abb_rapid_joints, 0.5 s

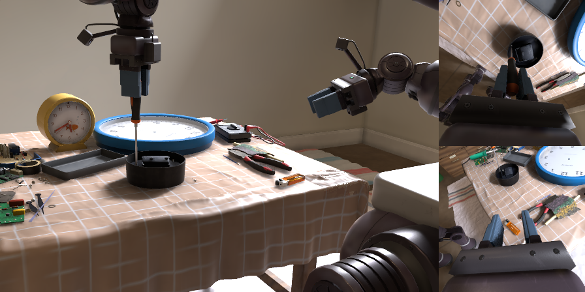R joints 32 35 -9 127 63 -46 138, 572 -113 616, 41 81 -42, 89 -45 0, 36. L joints 118 81 -91 114 78 -66 -78, 691 251 647, 0 1 -100, 62 -79 -1, 20. Torso joints 6. Camera -236 610 812, 83 -50 -27, -50 -86 4
T_ROB_R: MoveAbsJ [32.4,35.2,-8.7,127.2,63.3,-46.2,137.6], vmax, fine, tool0;
T_ROB_R: g_MoveTo 36.3;
T_ROB_L: MoveAbsJ [118.0,81.0,-91.4,114.1,78.1,-65.8,-77.8], vmax, fine, tool0;
T_ROB_L: g_MoveTo 19.5;
Set_torso [6.1];

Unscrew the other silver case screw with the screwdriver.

T_ROB_R: MoveAbsJ [32.6,35.2,-8.6,127.3,63.2,-46.3,137.8], vmax, fine, tool0;
T_ROB_L: MoveAbsJ [114.8,81.2,-88.3,114.6,77.3,-66.4,-14.1], vmax, fine, tool0;
T_ROB_L: g_MoveTo 0.2;
Set_torso [5.3];
